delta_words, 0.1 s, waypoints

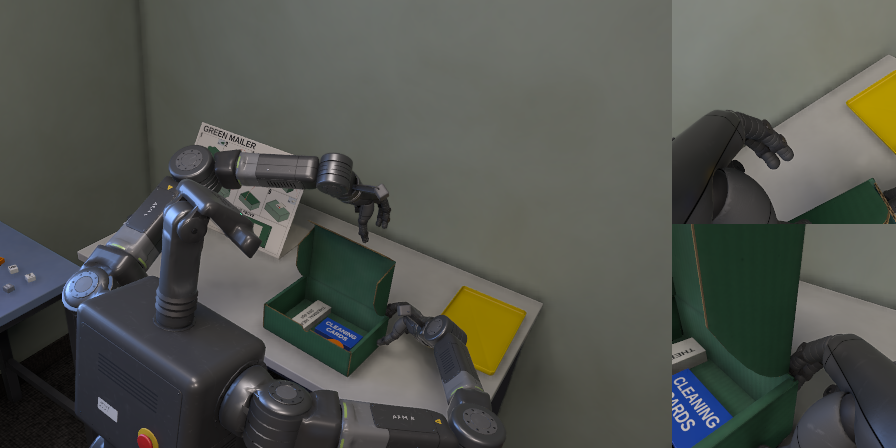R 218 966 1121, -56 79 25, 14 -21 97, 57, tips 15 11 125, 24 83 125, 7 83 125, -10 40 66, -21 39 59. L 164 723 1185, 20 98 3, -57 14 -81, 54, tips 15 -12 125, 24 -81 126, 6 -81 125, -10 -40 66, -21 -39 60. Base. Camera 1016, 5 52 85, 99 -10 0

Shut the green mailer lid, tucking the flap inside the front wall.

R left 3 near 1 tipaway 0 open 1t500500500i501500500m500500500l500500500 L left 6 down 17 near 7 tipaway 0 open 1t500500500i500500500m500499500r500500500l500500500 B500500500
